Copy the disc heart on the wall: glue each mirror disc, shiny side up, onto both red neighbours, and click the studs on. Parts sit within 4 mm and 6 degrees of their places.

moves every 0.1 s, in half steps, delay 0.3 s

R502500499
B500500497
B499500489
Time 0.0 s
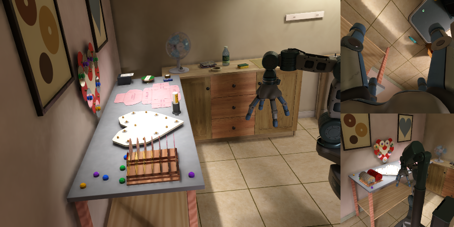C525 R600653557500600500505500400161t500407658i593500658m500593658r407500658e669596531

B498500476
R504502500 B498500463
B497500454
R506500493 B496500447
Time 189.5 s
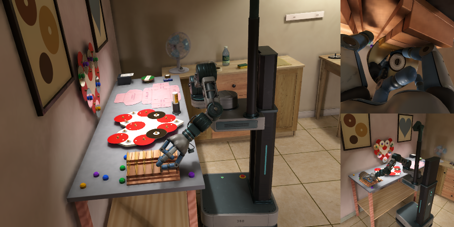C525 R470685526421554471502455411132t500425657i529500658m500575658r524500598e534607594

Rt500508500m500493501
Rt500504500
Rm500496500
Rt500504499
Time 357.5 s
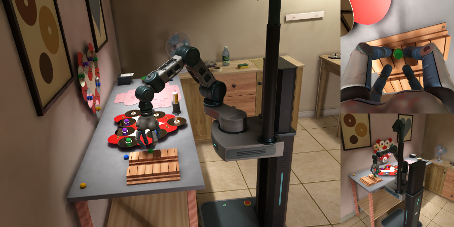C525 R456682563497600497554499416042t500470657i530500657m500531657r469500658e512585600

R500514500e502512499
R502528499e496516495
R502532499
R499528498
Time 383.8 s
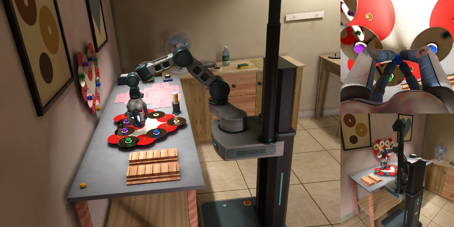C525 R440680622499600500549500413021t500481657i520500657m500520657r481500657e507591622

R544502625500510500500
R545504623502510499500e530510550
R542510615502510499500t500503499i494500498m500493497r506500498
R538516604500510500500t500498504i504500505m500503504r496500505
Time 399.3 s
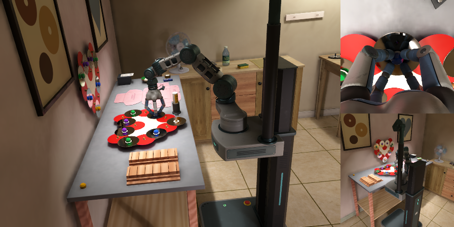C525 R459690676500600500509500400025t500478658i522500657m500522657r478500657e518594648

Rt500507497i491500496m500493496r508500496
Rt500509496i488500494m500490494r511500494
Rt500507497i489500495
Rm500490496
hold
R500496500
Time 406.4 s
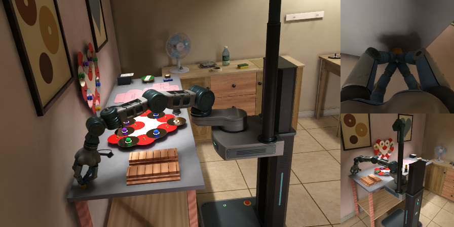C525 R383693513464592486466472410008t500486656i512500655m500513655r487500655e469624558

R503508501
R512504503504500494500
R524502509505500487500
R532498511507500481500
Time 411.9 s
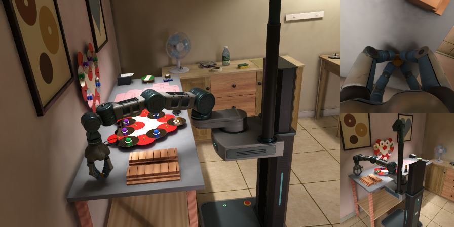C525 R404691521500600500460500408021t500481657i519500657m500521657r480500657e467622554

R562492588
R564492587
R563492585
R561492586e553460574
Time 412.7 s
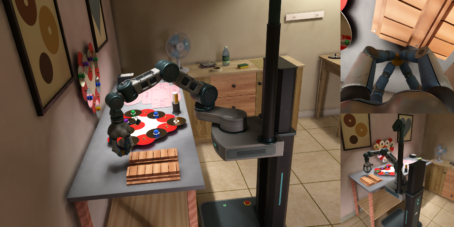C525 R426683553499600500460499408021t500481657i519500657m500521657r480500657e486597584

R562496588
R561496586
R561498586
R561498586
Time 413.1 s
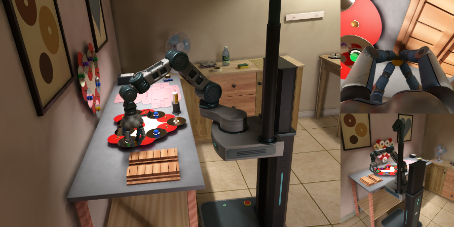C525 R439682572499600500460499408021t500481657i519500657m500521657r480500657e499589598

R559498587t500508497i485501493r515501493
R559498587
R561500586i485501493r515501493
R562500588t500508496i485501492r515501492
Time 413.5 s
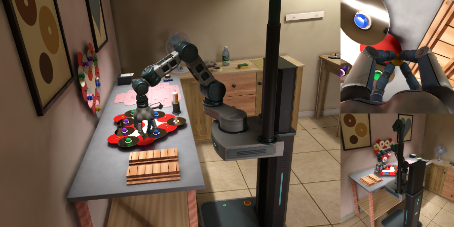C525 R452681590499600500460499408021t500481657i519500657m500521657r480500657e512582609

R562502588i485501493r515501493
R561502586i485501492r515501493
R561502586i485501493r515501493
R561502586i485501493r515501493
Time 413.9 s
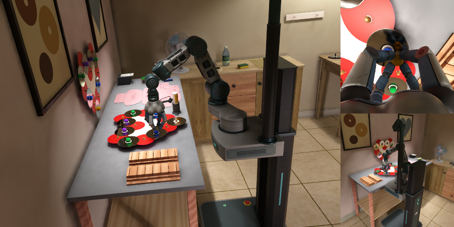C525 R464681607500600500460499408021t500481657i519500657m500521657r480500657e525578619

R561502586i485501493r515501493
R560502584i485501493r515501493
R554506576i485501493r515501493
R544512565i485501493r515501493
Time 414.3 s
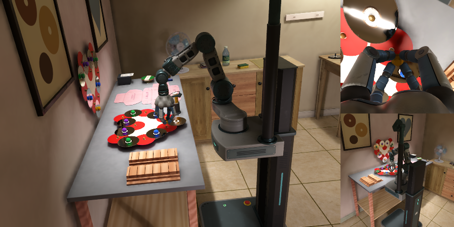C525 R479682628500600499460499408021t500481657i519500657m500521657r480500657e537576626

R531518547i485501493m499485493r515501493
R521520530i485501493m499485493r515501493e508508512
R511514515i485501493m499485493r515501493
Ri485501493m499485493r515501493
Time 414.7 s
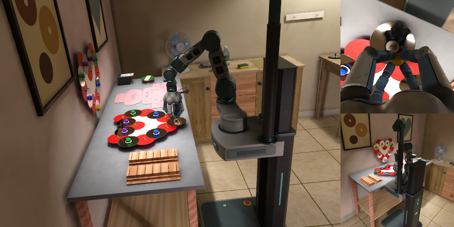C525 R490684643500600499460499408021t500481657i519500657m500521657r480500657e546575630

R498500501i485501493m499485493r515501493
Ri485501493m499485493r515501493
Ri485502493m499485493r515502493
Ri485502493m499485493r515502493
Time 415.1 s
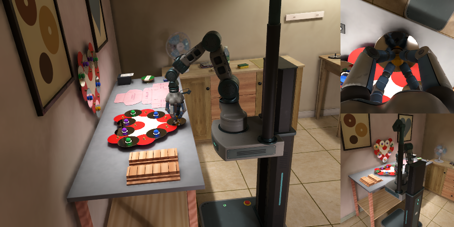C525 R492686646500600500460500408021t500481657i519500657m500521657r480500657e547576632

R500504500i485502493m499485493r515502493
R500512500i485502492r515502492
R503518501i485502492r515502492
R500520500i485502493m499485493r515502493
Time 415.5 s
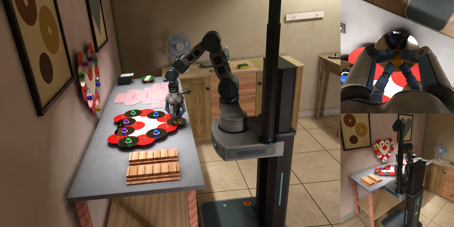C525 R492686646500600500460500408021t500481657i519500657m500521657r480500657e547576632

R500514500i485502493m499485493r515502493
Ri485502493m499485493r515502493
R500502500i485502493m499485493r515502493
Ri485502493m499485493r515502493
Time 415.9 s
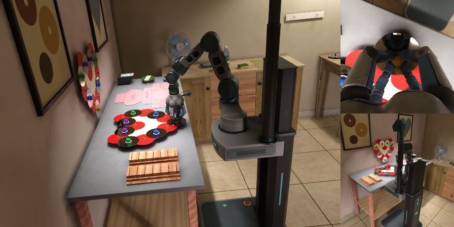C525 R492690646500600500460500408021t500481657i519500657m500521657r480500657e545577633

Ri485502493m499485493r515502493
Rt500504499i492501497m500492497r508501497
Rt500500501i499500500m500499500r499500500
Rt500498500i502500500m500502500r498500500
Rt500496500i504500500m500504500r496500500
Rt500496499i504500499m500504499
Rr497500500
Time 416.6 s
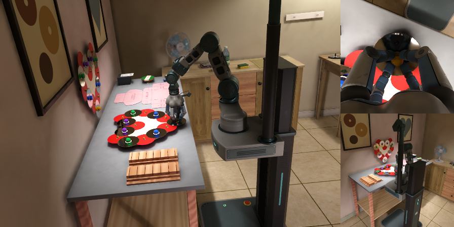C525 R492690646500600500460500408023t500480658i520500658m500522657r478500657e544577633

Rt500498500i503500500m500501500r499500500
Rt500498500r499500500
R500498500
R500494500
R500492500
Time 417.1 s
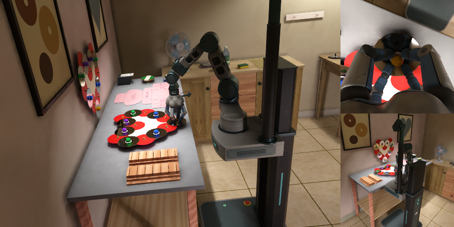C525 R492690646500600500460500408031t500476657i525500657m500526657r475500657e544577633

hold
hold
hold
Rt500504500i495500500m500496500r505500500
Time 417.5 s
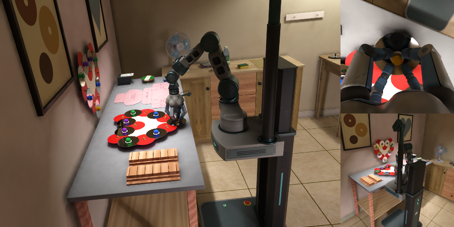C525 R492689646500600500460500408033t500474657i526500657m500526657r474500657e545577633

hold
Rt500504500i495500500m500496500
Rt500504500i495500500m500496500r505500500
Rt500504500i495500500m500496500r499500500
Rt500504500i500500499m500501500r499500500
Rt500503498i493500496m500493497r508500496
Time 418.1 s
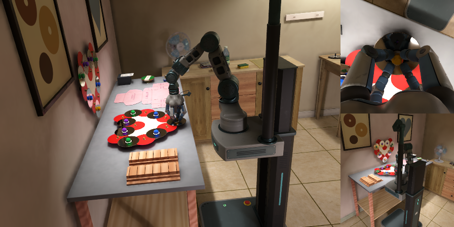C525 R492689646500600500460500408025t500478657i521500657m500523657r478500657e545577633

Rt500509494i482500490m500482491r519500491
Rt500512493i478500488m500477488r523500489
hold
R500504500r521500489
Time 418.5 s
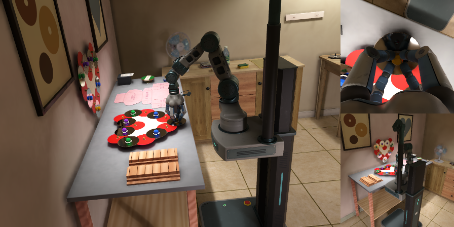C525 R492689646500600500460500408022t500481657i520500657m500522658r478500657e545577633

R500510500t500507497i485500493m500485493r515500493
R500516500t500503499i491500496m500491496r509500496
R500522500i492500497m500492497r508500497
R500528500i490500496m500491496r510500496
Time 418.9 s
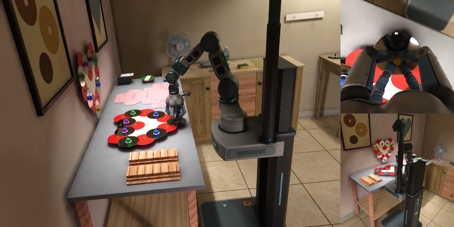C525 R492689646500600500460500408019t500482656i519500657m500520657r481500657e545577633

R500532500t500505498i489500495m500490495r511500495
R502532499t500506497i487500494m500488494r512500494
Rt500507497i486500494m500487494r513500494
R500530500i485500494m500486494r515500494
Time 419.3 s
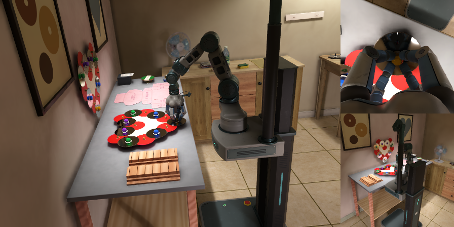C525 R491690646499600500460500408021t500481656i519500657m500521657r480500657e544577633

Rt500508497i484500493m500485494r516500493
Rt500509496i483500492m500484493r517500492
Rt500505499i491500497m500492497r509500497
Rt500499500i500500501m500501500r499500500
Rt500498500i502500500m500502500r498500500
Rt500497500i503500500m500503500r497500500
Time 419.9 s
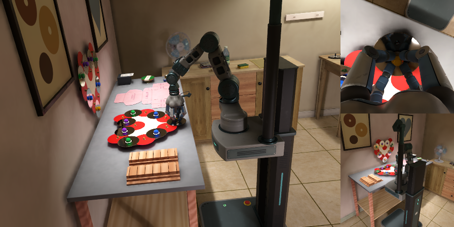C525 R492690646499600500460500408020t500481656i519500656m500520656r480500656e544577633

Rm500502500
Rm500502501r498500501
R500516500i503500502
R500500500i504500503m500503502r497500502
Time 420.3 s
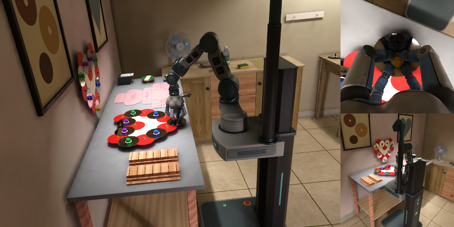C525 R492691646500600500460500408023t500480655i520500655m500522655r479500655e543577633

R500492500t500497502
R502492499i503500502
Ri502500500m500500501
Rt500498501m500501501r498500501
Rt500498500
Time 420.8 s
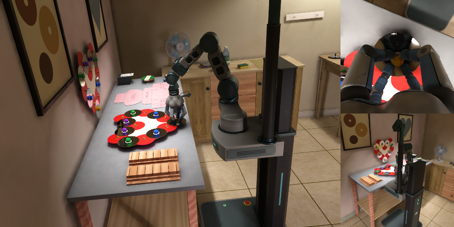C525 R492690646500600500460500408027t500478656i523500657m500524656r477500656e544577633

Rt500504501i496500501m500496501r503500501
Rt500504500m500495500r504500500
Rt500504500i496500500m500495500r505500500
Rt500505500i494500500m500499500r501500500
Rt500501500i494500499
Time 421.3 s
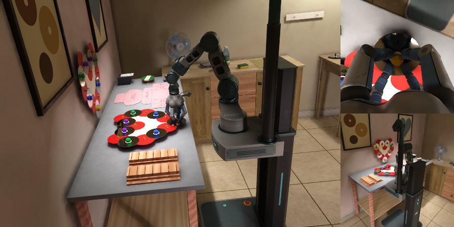C525 R492690646500600500460500408029t500476657i524500657m500524658r476500657e544577633

Ri498500499m500497499r503500499
Rt500504497i494500496m500490496r509500496
Rt500508496i489500494m500486494r514500494
hold
R500500500
R500498500
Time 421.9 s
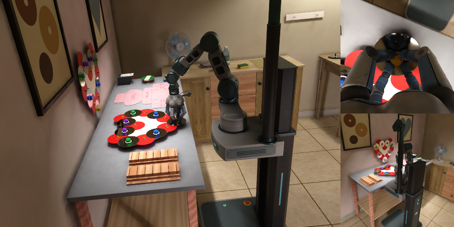C525 R492690646500600500460500408024t500480658i520500658m500522658r477500658e544577633

R500494500
R500492500
Rt500508496i488500494m500486493r514500493
Rt500509496i486500493m500484492r515500493
R500496500i485500493m500483492r516500492
hold
Rt500505498i493500496m500491496r508500496
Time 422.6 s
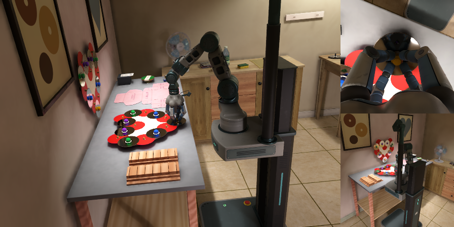C525 R492689646500600500460500408021t500481657i519500657m500521658r479500658e545577632

Rt500499500i501500500m500501500r499500500
Rt500498500i502500500m500502500r498500500
Rt500496500i504500500m500504500r496500500
Rt500491500i510500500m500509500r491500500
Rt500491500m500508500r493500500
Rr495500500
hold
